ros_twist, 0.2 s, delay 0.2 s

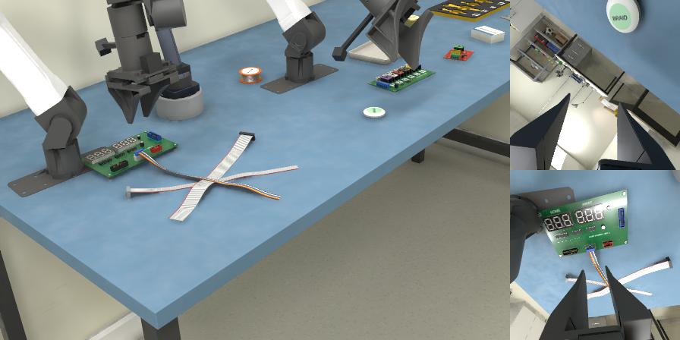R 137 -181 95, 16 1 -99, -7 100 0, 32. L 346 302 109, 89 -20 -42, -2 88 -47, 75. Camera 1094 -711 563, -67 56 -49, 66 75 -6

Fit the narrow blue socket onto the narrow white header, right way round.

right_twist: {linear: {x: 0.000, y: 0.000, z: 0.000}, angular: {x: 0.00, y: 0.00, z: 0.00}}
right_gripper: {position: 0.032}
left_twist: {linear: {x: 0.000, y: 0.000, z: 0.000}, angular: {x: 0.00, y: 0.00, z: 0.00}}
left_gripper: {position: 0.075}
